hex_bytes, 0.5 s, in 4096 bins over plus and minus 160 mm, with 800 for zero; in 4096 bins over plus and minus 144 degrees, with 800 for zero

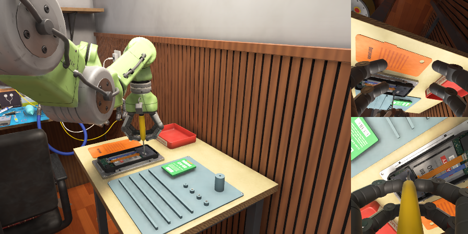R -99 327 719, 0 100 0, -100 0 -7, 11, tips 19 -14 130, 18 13 130, -18 5 129, -18 -5 130. L -225 322 862, 34 91 -25, 60 0 80, 60, tips 18 38 139, 18 -38 139, -18 -38 138, -18 38 138. Base. Camera 1218, 0 34 94, 100 0 0

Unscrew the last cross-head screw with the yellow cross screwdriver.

8748AC800802802496FFF80080080080080080080080080080080080080080080080080080086E800800800800800800800800800800800800800800800
